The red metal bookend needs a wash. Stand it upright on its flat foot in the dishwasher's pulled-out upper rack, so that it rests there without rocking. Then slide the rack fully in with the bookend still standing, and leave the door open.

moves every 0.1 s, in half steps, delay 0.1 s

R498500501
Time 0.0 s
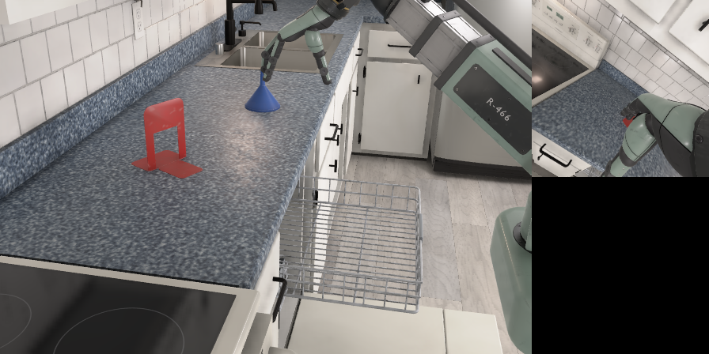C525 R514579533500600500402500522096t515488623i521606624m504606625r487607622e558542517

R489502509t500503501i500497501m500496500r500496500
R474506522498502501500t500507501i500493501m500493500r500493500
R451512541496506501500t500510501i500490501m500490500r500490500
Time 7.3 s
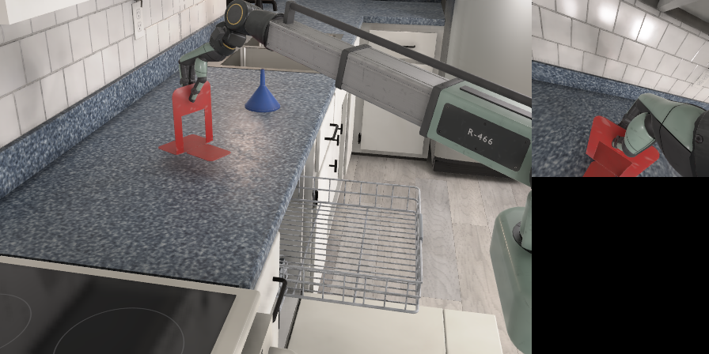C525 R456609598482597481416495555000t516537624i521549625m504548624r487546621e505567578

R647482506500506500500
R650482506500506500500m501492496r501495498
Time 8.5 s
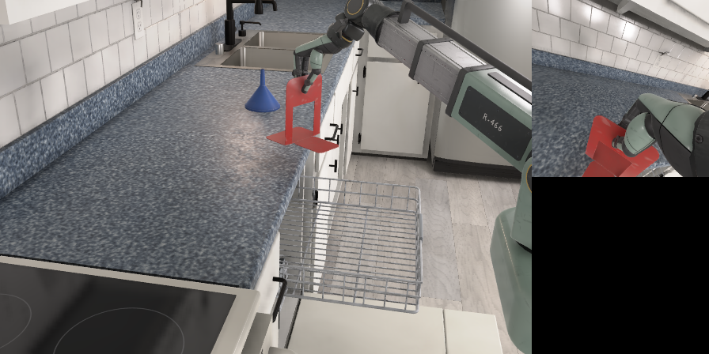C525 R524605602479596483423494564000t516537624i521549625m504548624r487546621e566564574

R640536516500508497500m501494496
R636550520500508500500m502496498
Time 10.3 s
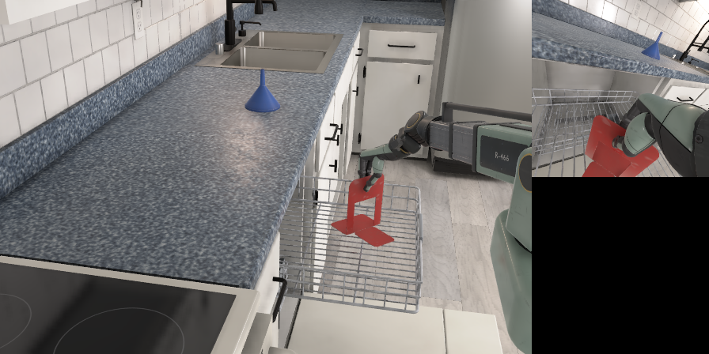C525 R567681619477596488437494577000t515538624i521550625m503548624r488546621e603626582

R497578503
R497560500
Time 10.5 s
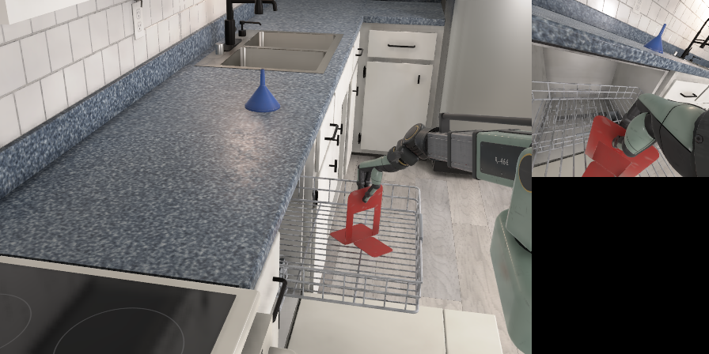C525 R567689619477596488437494578000t515538624i521550625m503548624r488546621e603634582

R499536498
hold
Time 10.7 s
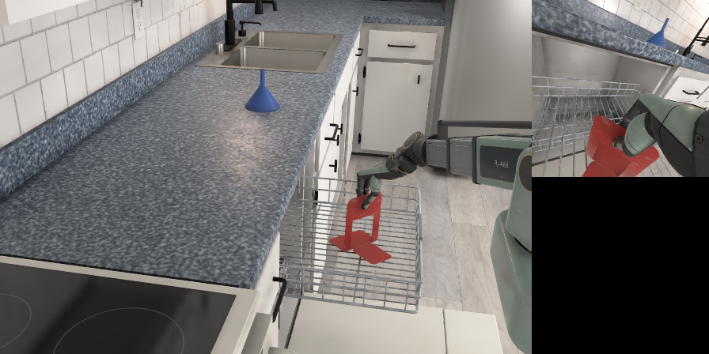C525 R567694619477596488437494578000t515538624i521550625m503548624r488546621e603638583

hold
hold
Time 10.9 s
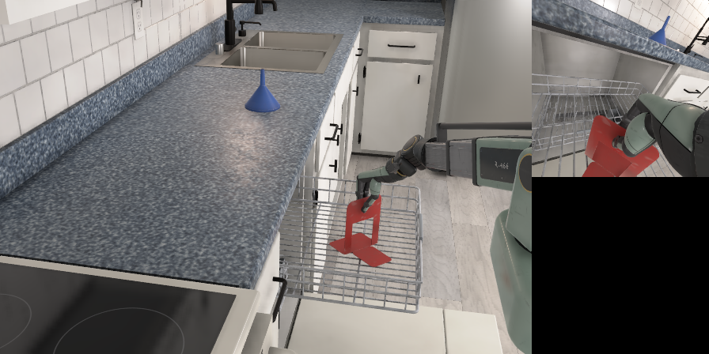C525 R567695619477597488437494578000t515538624i521550625m503548624r488546621e603640583

hold
hold
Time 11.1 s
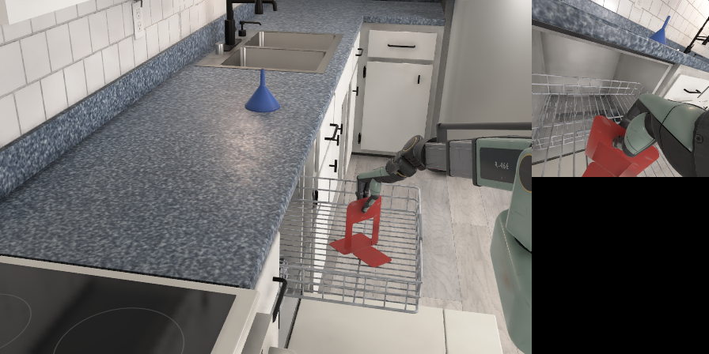C525 R567696619477597488437494578000t515538624i521550625m503548624r488546621e603641583

R500502500
R498506501
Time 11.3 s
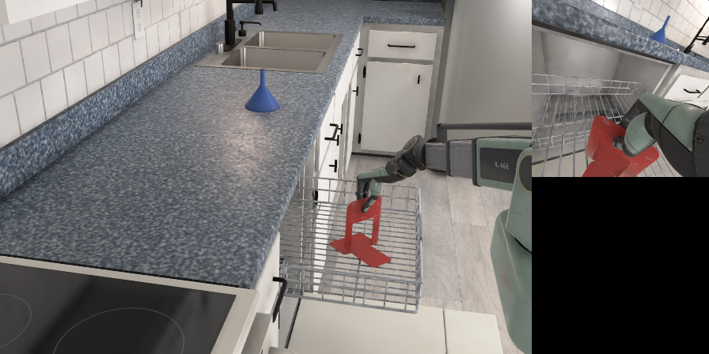C525 R567696619477597488437494578000t515538624i521550625m503548624r488546621e603641583

R498508501
R497510500
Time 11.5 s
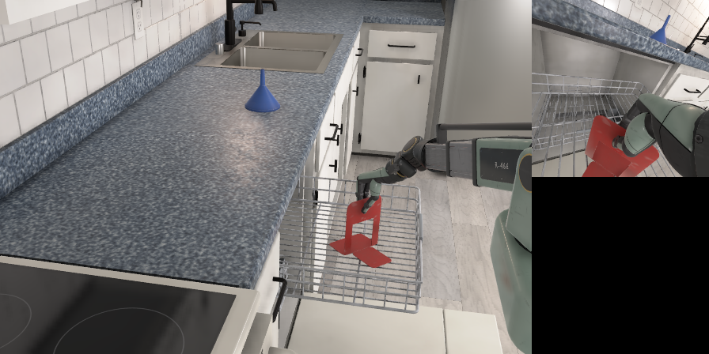C525 R567696619477597488437494578000t515538624i521550625m503548624r488546621e603641583

R499510498
R499510498t502538479
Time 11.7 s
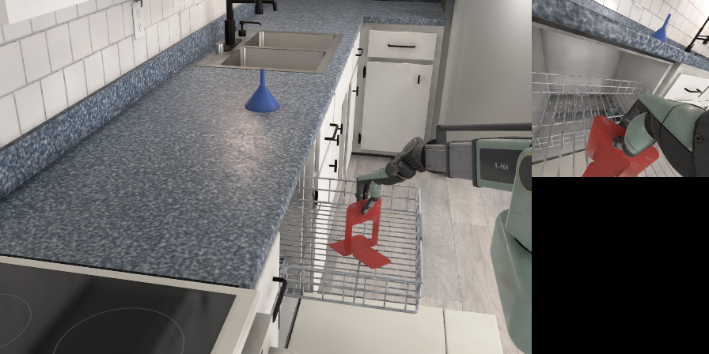C525 R567697619477597488437494578000t515538624i521550625m503548624r488546621e603642583

R499498498
hold
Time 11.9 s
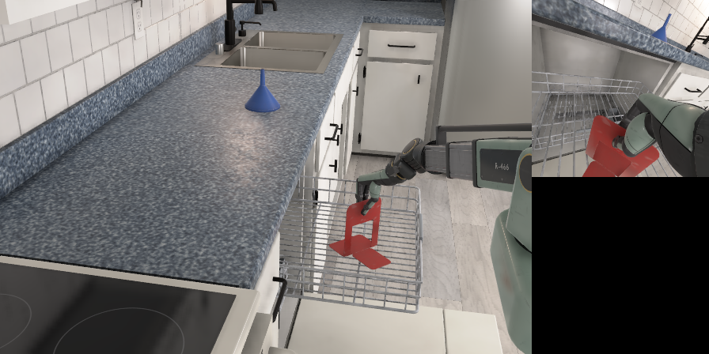C525 R567698619477597488437494578000t515538624i521550625m503548624r488546621e602642583

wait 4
Rt502537480i497476487r500496498
Rt500519493i499488495m501497498r500498499
R500496500t500499500i499500500m500499500r501500500
Ri499500500m500501500r500501500
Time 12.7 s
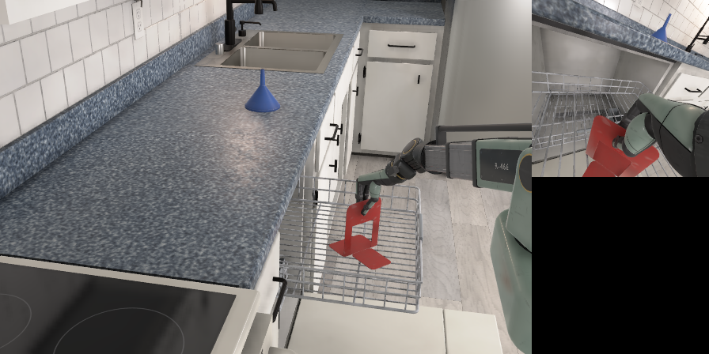C525 R567697619477597488437494578000t515537624i522550626m503549624r487547621e602642583

R500496500i499501500r500501500
Rt500501499m500501499r500501500
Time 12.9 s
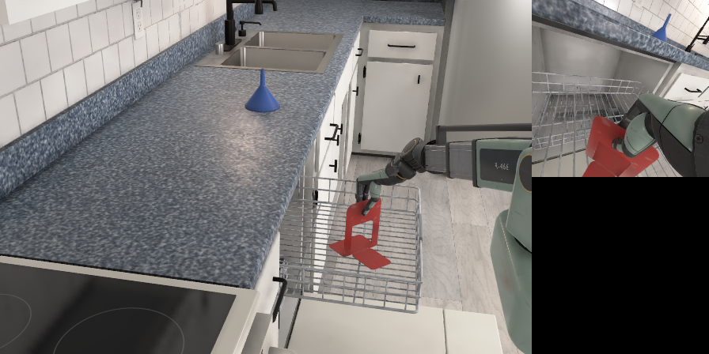C525 R567697619477597488437494578000t515535624i521551626m503549624r488547622e602642583

Rt500500499i500502500m500502500r500502500
Rt500496499i500508500m499506500r500506500
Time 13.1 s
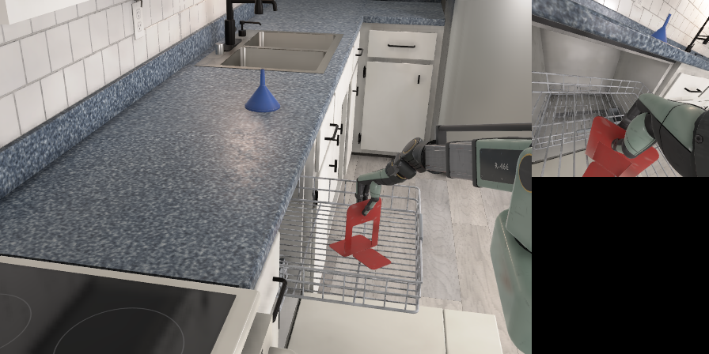C525 R567697619477597488437494578001t515534624i521551626m503550624r488548622e603642583

Rt500493500i500516500m500511501r500511500
Rt500490500i500517498m500513501r500515501
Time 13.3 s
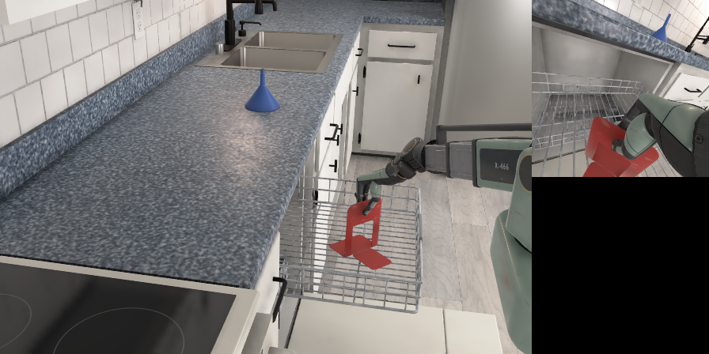C525 R567697619477597488437494578004t515533623i521552626m503552624r488550621e603642583

R498494501t500490501i500513499m501513501r500515500
R500478500t500490501i500510500m501512501
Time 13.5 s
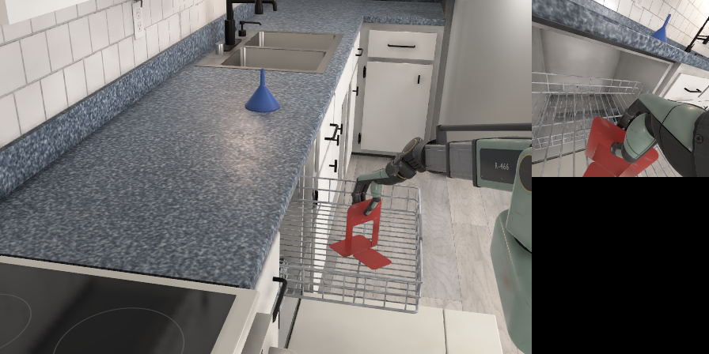C525 R567697619477597488437494578020t515527624i521564625m503560625r488559622e603642583

R501458502t500492501i500507501m501510501r500511500
R504430502t500496500m500506500
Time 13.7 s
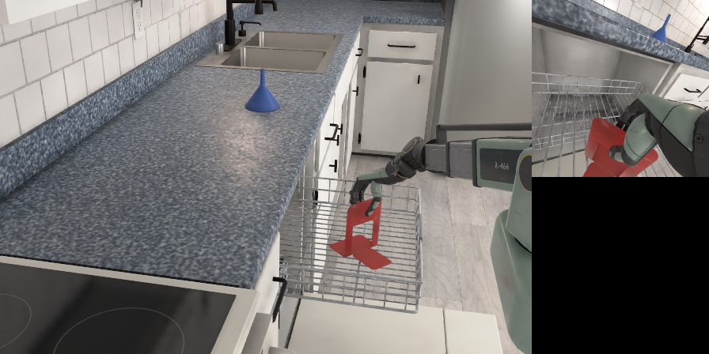C525 R567696619477597488437494578033t515521624i521570625m504568625r488567622e603641583

R517416504502498499500t500500499m500503500
R546420506508490501500t500502500
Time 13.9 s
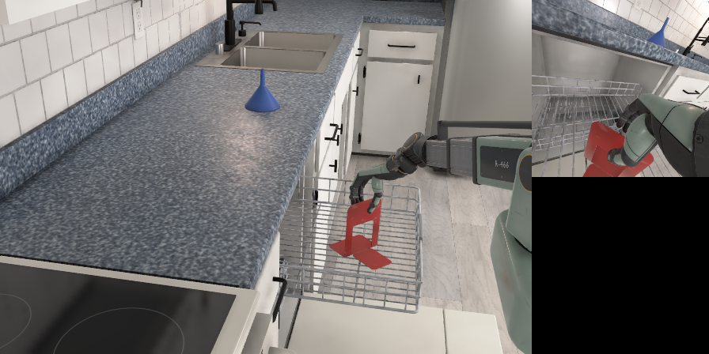C525 R567692619477597488437494578042t515517625i521574625m504574626r488573622e603638583

R580440506517480502500
R611468502523470502500
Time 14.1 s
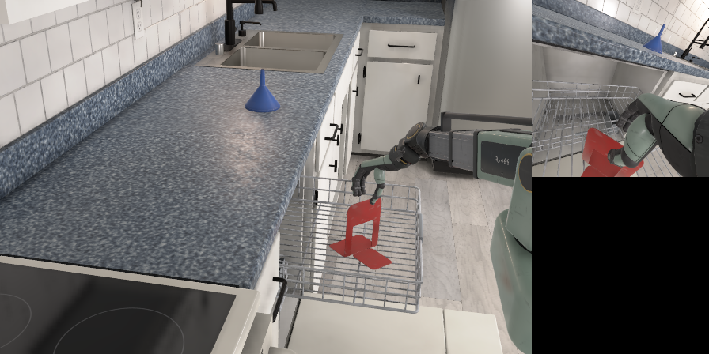C525 R569685620477597489436494577041t515518624i521574626m504574625r488575622e605632583

R628494498525466505500
R636516492525464505500
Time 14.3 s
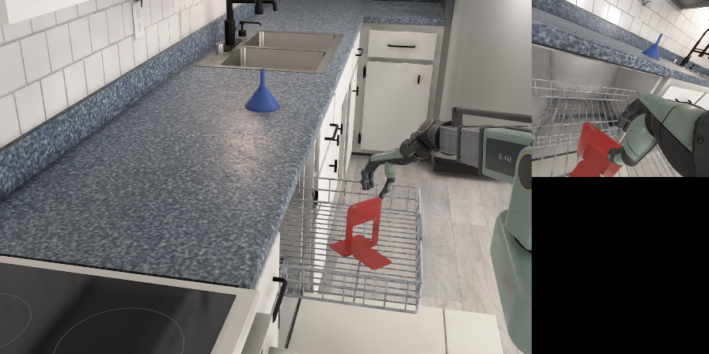C525 R577682620477597493431489572040t515519625i521574626m504574625r488575622e612630583

R636534486524464507500
R634548480521464506500
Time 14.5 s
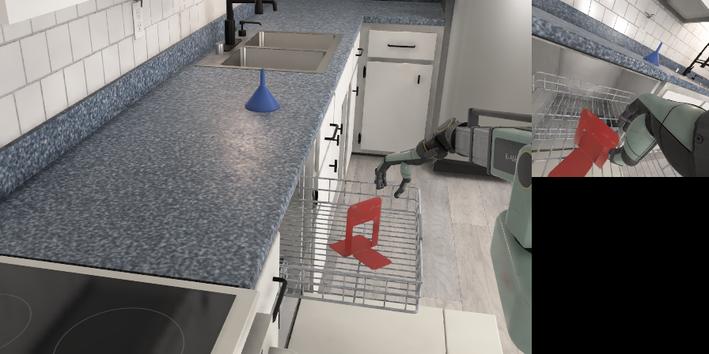C525 R587682620476597497425484564040t515519625i521574626m504574625r488575622e622631583

R630560479521464506500
R624570478519464508500
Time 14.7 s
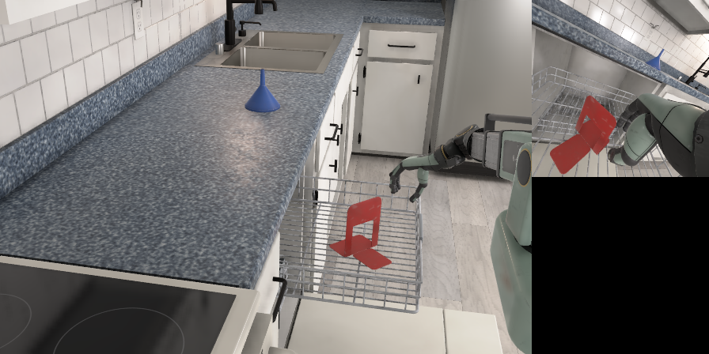C525 R598686619474597500420478556040t515519625i521574626m504574625r488575622e633635583

R617580479520464509500
R606588480519464510500
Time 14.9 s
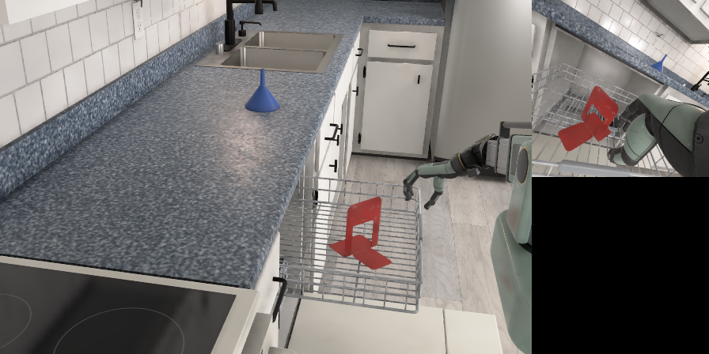C525 R607691617472596503415474546040t515519625i521574626m504574625r488575622e643641583

R591592482519466510500
R571592486515470509500
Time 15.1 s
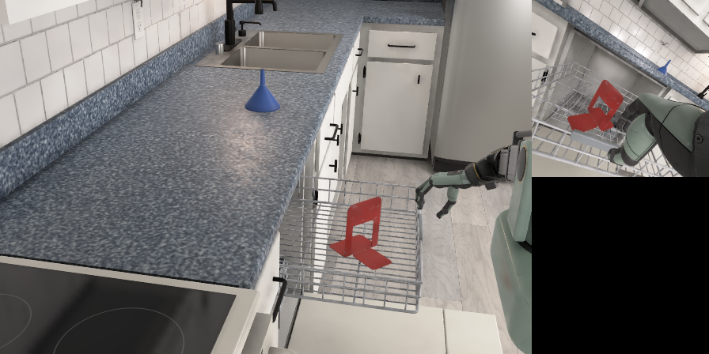C525 R616697616469595506412469537040t515519625i521574626m504574625r488575622e652648584

R549586491511476507500
R530574496
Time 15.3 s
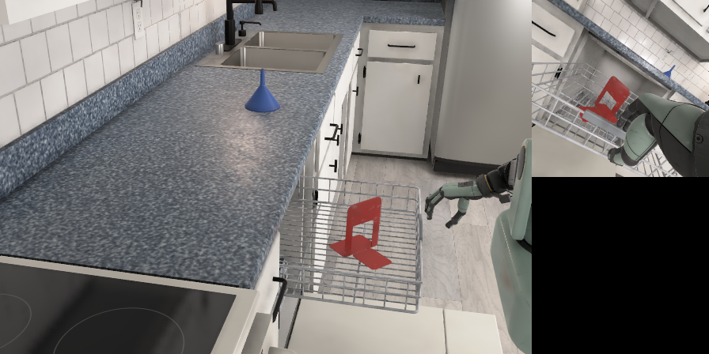C525 R622704615466594507410465527040t515519625i521574626m504574625r488575622e659656585

R516560497504492502500
R506538498
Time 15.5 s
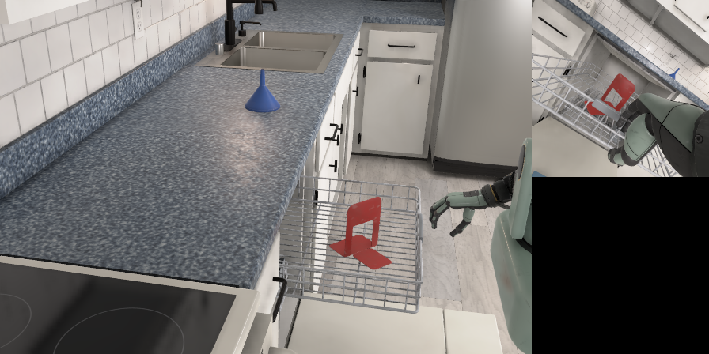C525 R625711614464593508410463522040t515519625i521574626m504574625r488575622e663662587

hold
hold
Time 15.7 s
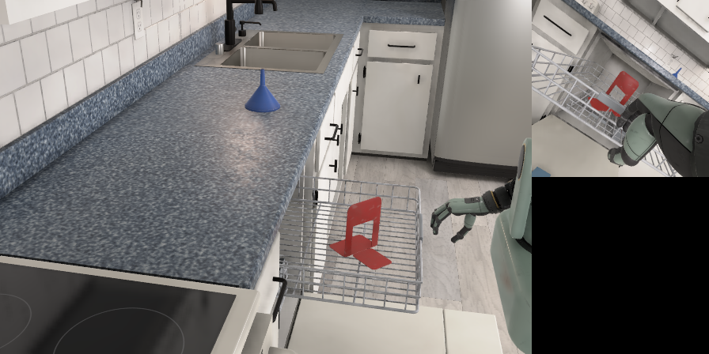C525 R626715614463593508410462520040t515519625i521574626m504574625r488575622e664666587

hold
hold
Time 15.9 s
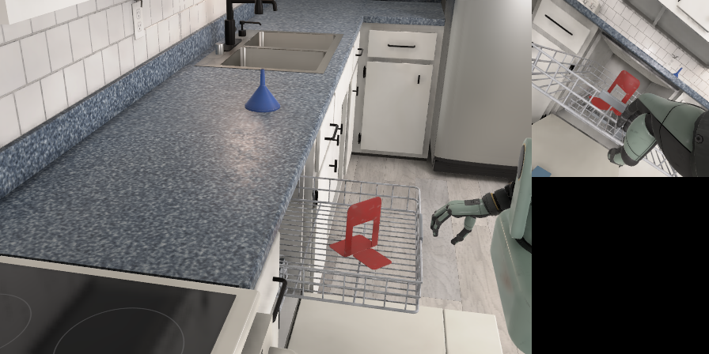C525 R626716614463593508410462520040t515519625i521574626m504574625r488575622e664667587

hold
hold
R497500500
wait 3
R487498503
